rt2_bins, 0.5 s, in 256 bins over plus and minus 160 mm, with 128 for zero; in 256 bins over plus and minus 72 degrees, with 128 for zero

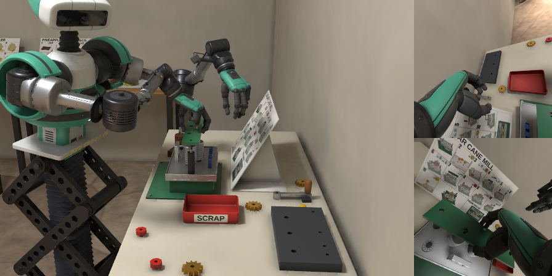R 395 179 199, 0 1 -100, 96 29 1, 52, tips 15 13 125, 24 80 126, 7 80 125, -10 42 56, -22 42 51. L 555 115 291, 0 0 -100, -82 57 0, 33, tips 15 -23 125, 23 -71 125, 6 -71 125, -10 -40 66, -21 -39 60. Base. Camera 961 -1244 692, -32 89 -33, 94 34 0

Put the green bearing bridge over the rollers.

0 129 127 124 128 128 128 155 128 128 128 128 128 128 128 128 128 128 128 128 128 128 128 128 128 128 128 128 128 167 128 128 128 128 128 128 128 128 128 128 128 128 128 128 128 128 128 128
